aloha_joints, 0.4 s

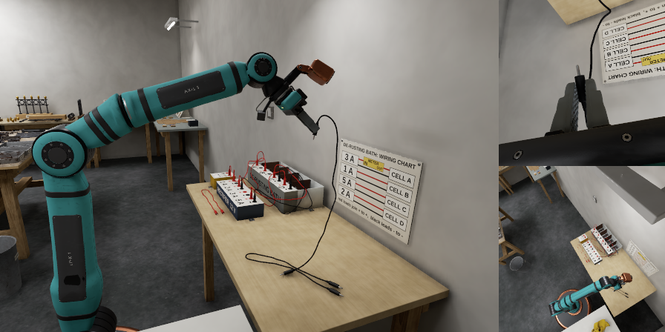R joints 18 -3 76 -13 63 7, 698 -251 480, 60 -40 -70, 44 89 -13, 11. Camera 77 -890 619, 51 81 -28, 85 -53 1
[0.312, -0.051, 1.327, -0.221, 1.092, 0.118, 0.10]

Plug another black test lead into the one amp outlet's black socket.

[0.300, -0.033, 1.144, -0.280, 0.952, 0.221, 0.00]
